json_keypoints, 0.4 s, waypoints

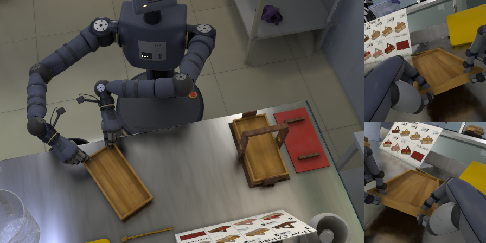R 659 -200 909, 2 58 -82, 69 58 43, 0, tips 16 40 123, 16 58 126, 6 45 63, -10 42 56, -22 42 51. L 596 -126 909, 57 -7 -82, -69 -58 -43, 0, tips 17 -40 123, 16 -58 126, 6 -45 63, -10 -42 57, -22 -41 51. Base. Camera 1293 198 2396, -48 -2 -87, -7 100 1
{"right": {"points": [655.9, -268.6, 1007.0, 651.9, -205.4, 904.5, 665.7, -193.8, 913.1], "thumb": [16.3, 39.5, 123.1], "index": [15.6, 58.1, 125.8], "middle": [6.4, 45.0, 62.8], "ring": [-9.7, 41.8, 56.0], "little": [-21.8, 41.6, 51.1]}, "left": {"points": [527.5, -117.6, 1007.2, 589.2, -132.2, 904.8, 603.1, -120.6, 913.5], "thumb": [16.8, -39.5, 123.2], "index": [15.7, -57.7, 125.7], "middle": [6.4, -45.0, 62.8], "ring": [-10.2, -41.7, 56.5], "little": [-21.6, -41.0, 51.4]}, "base": [0.0, 0.0, 0.000]}

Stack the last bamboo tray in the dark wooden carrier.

{"right": {"points": [639.1, -272.0, 1057.6, 645.2, -208.0, 955.7, 660.5, -198.5, 964.6], "thumb": [17.4, 62.8, 113.0], "index": [21.8, 28.0, 110.8], "middle": [6.3, 45.2, 62.4], "ring": [-10.6, 43.7, 55.2], "little": [-21.2, 41.0, 51.6]}, "left": {"points": [533.8, -103.3, 1057.5, 593.7, -126.4, 955.6, 608.9, -116.9, 964.4], "thumb": [18.8, -66.5, 110.2], "index": [22.9, -25.5, 107.6], "middle": [6.3, -45.2, 62.5], "ring": [-10.2, -43.7, 55.6], "little": [-21.4, -41.6, 50.8]}, "base": [0.1, 0.0, 0.000]}
